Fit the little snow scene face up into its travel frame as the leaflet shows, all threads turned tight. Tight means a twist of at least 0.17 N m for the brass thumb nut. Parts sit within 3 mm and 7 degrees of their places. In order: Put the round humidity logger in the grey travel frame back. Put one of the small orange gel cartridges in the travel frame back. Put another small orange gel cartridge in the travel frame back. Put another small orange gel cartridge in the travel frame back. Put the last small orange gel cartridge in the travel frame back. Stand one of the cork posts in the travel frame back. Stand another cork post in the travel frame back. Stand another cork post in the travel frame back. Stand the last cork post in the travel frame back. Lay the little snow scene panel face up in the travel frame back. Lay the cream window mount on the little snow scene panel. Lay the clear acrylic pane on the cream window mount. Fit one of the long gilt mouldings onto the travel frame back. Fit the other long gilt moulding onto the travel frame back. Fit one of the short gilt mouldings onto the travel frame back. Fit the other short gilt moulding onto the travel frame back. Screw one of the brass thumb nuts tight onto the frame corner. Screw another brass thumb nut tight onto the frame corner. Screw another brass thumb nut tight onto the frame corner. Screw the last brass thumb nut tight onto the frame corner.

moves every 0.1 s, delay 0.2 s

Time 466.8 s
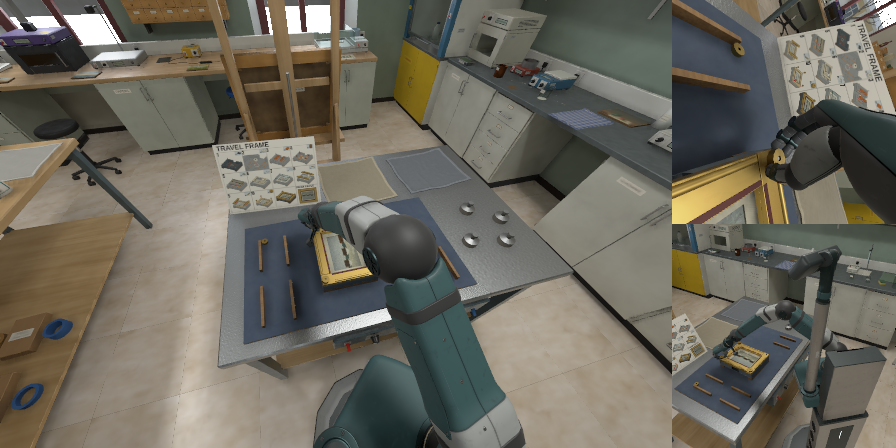C551 R480669388519596519429500571017t513528624i524560625m507561625e524566296 E536551

R503499502491522513500t506523492i498491497m499488495
R503499502493521513500t507525491i497490496m499487494
R503499501495518511500t509526491i497490496m499486494
R503500501497510507500
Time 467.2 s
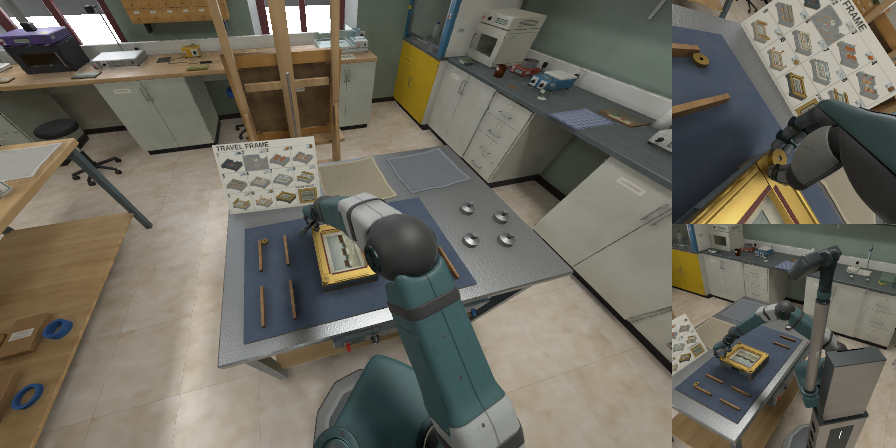C551 R480669388500600500459500591016t510529624i524558624m507562625e525567297 E536551

R502500500499504503500t512526490
hold
R501500500500500500500t509520494i498492497m499489495
Rt503507499i499497499m499496499
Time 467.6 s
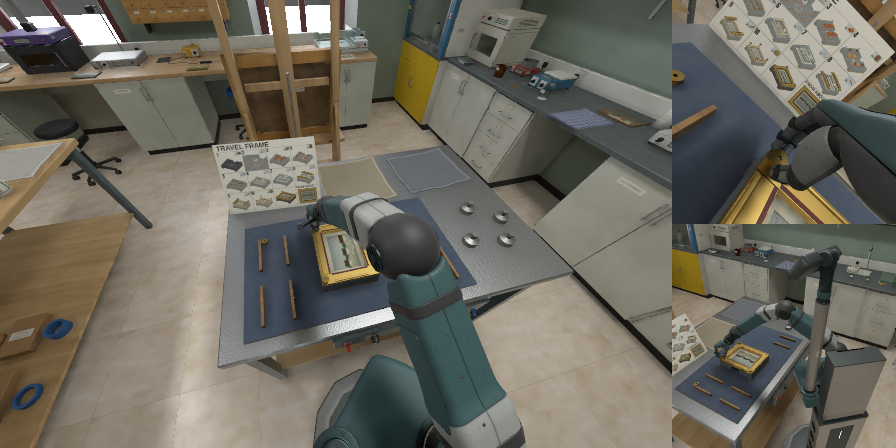C551 R480669388494600498467500595016t509529623i524559625m507562625e525566297 E536551

Rt500499500i500501500m500501500
Rt500497500i500503500m500503500
Rt501495500i500505500m501505500
Rt504492500i500510500m500509499
Rt505495501m499507500
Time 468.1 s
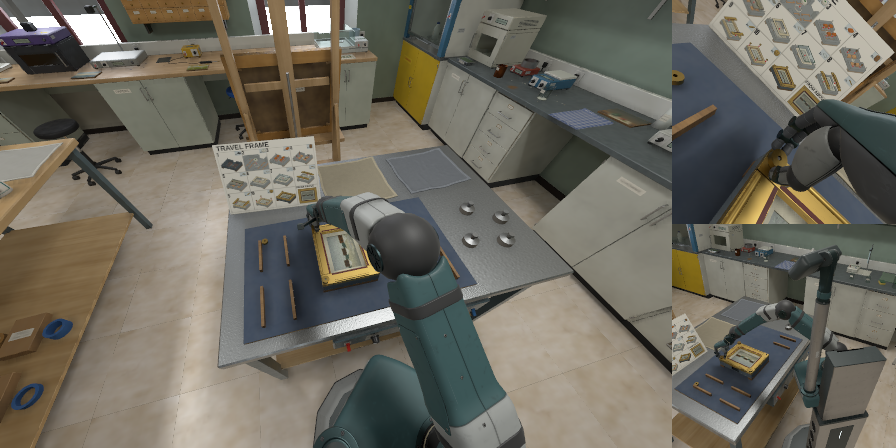C551 R480669389494600498467500595023t509526624i524563625m507565625e525566297 E536551

Rt504498500m499504500
Rt502501500
Rt501501500
Rt501501500m500499500
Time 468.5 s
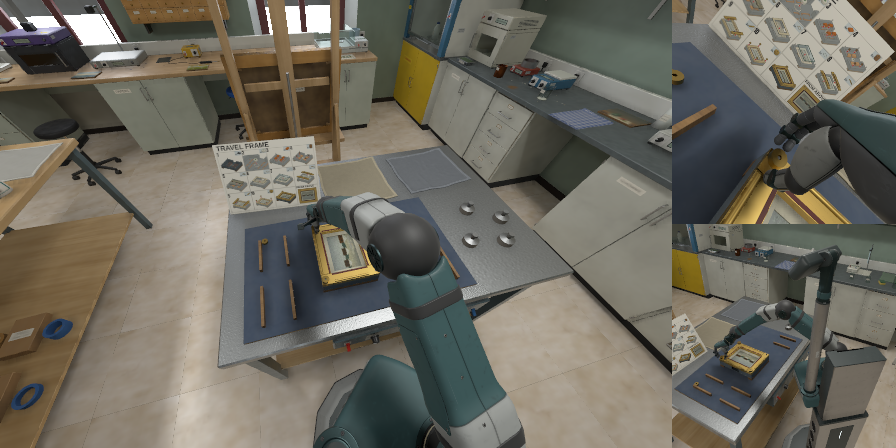C551 R480669389494600498467500595034t514522624i524571625m506571625e525566297 E536551

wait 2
R500499500503492495500
R499499499506484490500
R498500498507481488500
R497501498507481488500
R497500498508480488500
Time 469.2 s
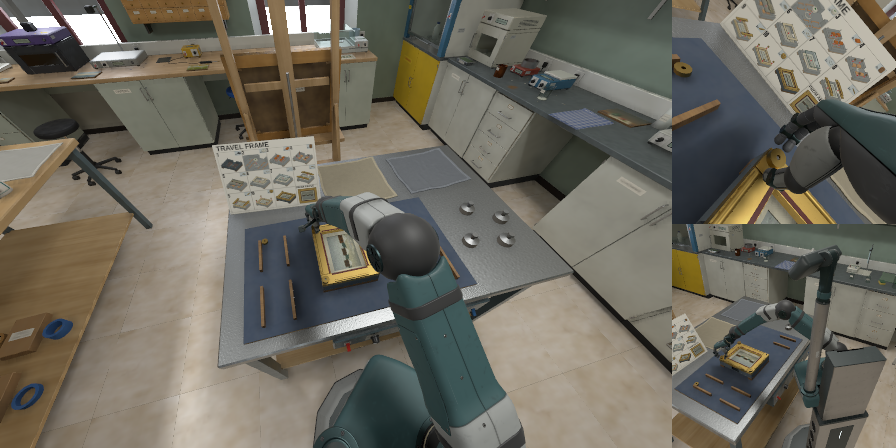C551 R480669389503600503454499589034t515522624i524571625m506571625e525566297 E536551

R498500498508482488500
R499500498505489493500
Rt500504500i500497500m500495500
hold
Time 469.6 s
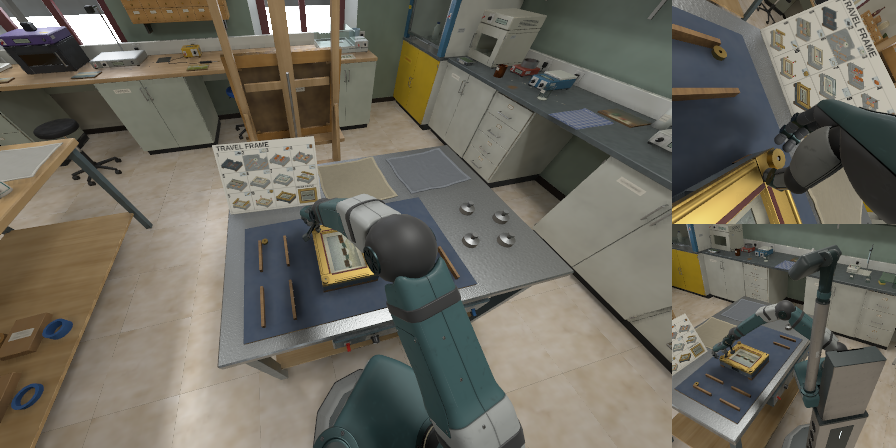C551 R480669388518597518431500572034t515522624i524571625m506571625e524566296 E536551

Rt500504500i500497500m500495500
Rt500503500i500497500m500495500
Rt500503500m500495500
Rt500499500i500497500m500495500
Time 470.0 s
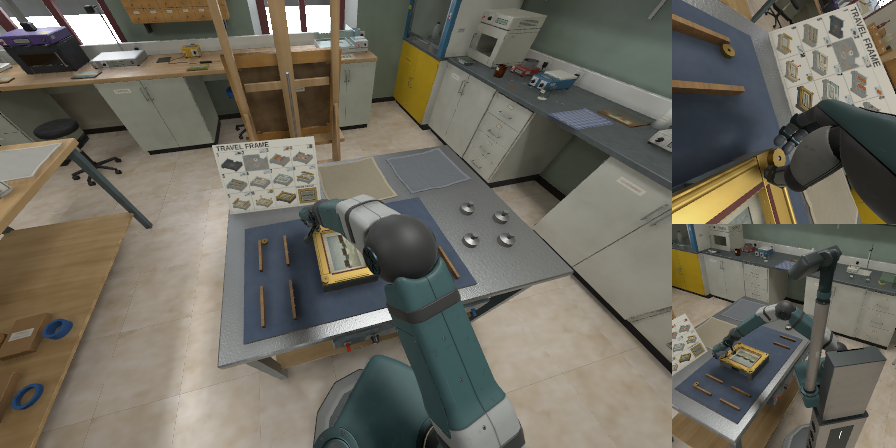C551 R480669388518597518431500572025t515526624i524567625m506565625e524566296 E536551

Ri500497501m500499500
Ri500497501m500501500
Ri500496500
Ri500494500
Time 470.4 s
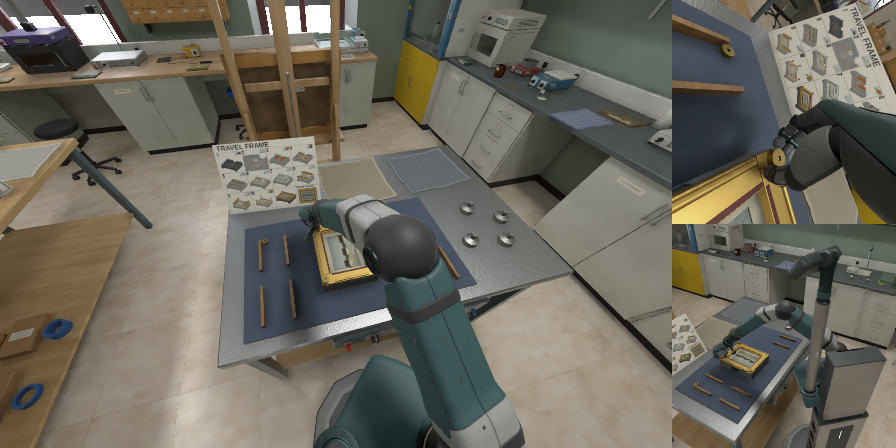C551 R480669388518597518431500572023t515525624i524564626m506563626e524566296 E536551

Ri500494500
Rt501504499i500498499m500497499
Rt501513497i499495497m500493497
Rt502522494i498490496m499489496
